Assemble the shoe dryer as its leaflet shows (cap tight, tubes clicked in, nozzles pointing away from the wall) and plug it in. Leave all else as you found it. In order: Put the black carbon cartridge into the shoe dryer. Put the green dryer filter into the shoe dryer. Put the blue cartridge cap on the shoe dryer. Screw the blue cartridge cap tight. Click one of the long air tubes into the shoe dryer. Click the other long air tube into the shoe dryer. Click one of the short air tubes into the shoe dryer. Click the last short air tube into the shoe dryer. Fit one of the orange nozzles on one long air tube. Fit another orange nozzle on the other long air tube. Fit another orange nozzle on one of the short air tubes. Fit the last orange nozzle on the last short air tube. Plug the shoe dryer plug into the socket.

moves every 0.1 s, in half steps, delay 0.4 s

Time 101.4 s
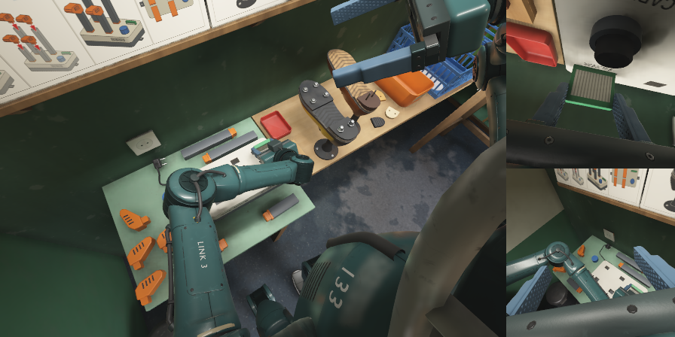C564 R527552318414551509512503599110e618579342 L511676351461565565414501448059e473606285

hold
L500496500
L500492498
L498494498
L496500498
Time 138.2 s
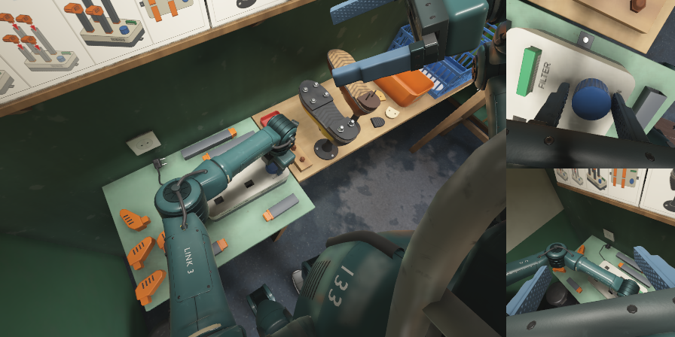C564 R527552318414551509512503599110e618579342 L520683336502600501573499431056e470611282

L500500500500398498500
L500500500500398498500
L502502500502398498500
L502500500502398498500
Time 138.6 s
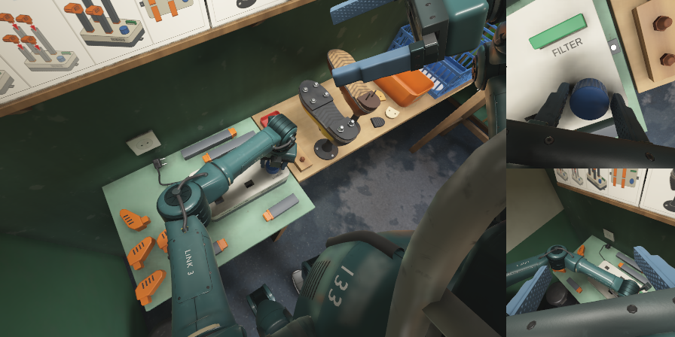C564 R527552318414551509512503599110e618579342 L520683336502600501599498511056e470614281

L500500498500412500500
L500500500500450500500
L500500500
hold
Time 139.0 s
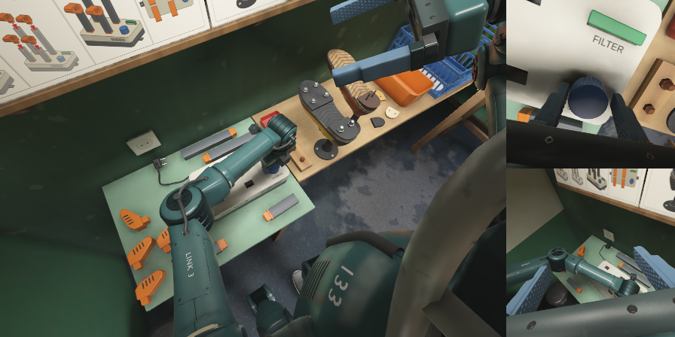C564 R527552318414551509512503599110e618579342 L520683336502600501563498577056e471618280

L500500500500500500476
hold
hold
hold
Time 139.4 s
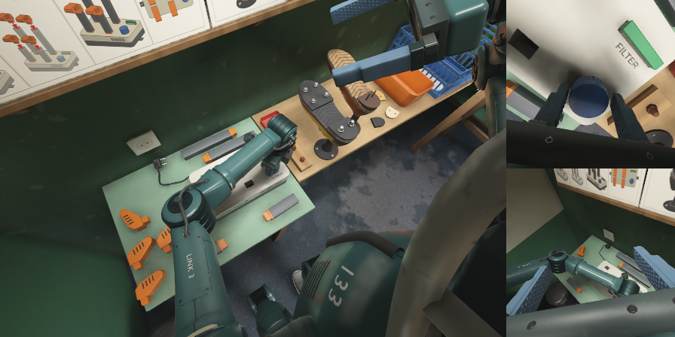C564 R527552318414551509512503599110e618579342 L520683336502600501545498589056e471619279

L502500504
hold
hold
L502500504502512500500
